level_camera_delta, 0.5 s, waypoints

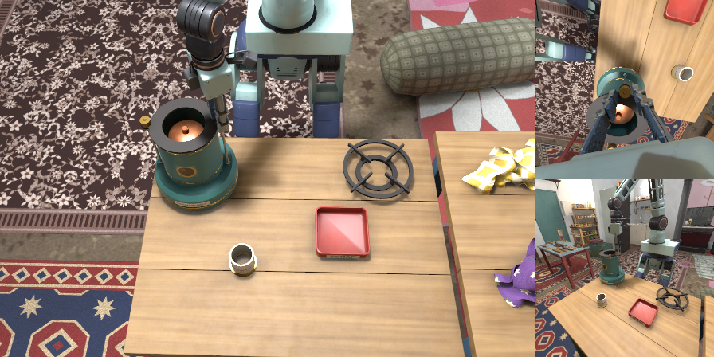R -132 869 686, 0 100 0, 42 0 -91, 33. Base. Camera 1134, -2 86 52, 100 3 0

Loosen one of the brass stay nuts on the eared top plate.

R500500500500626501500 B500500500
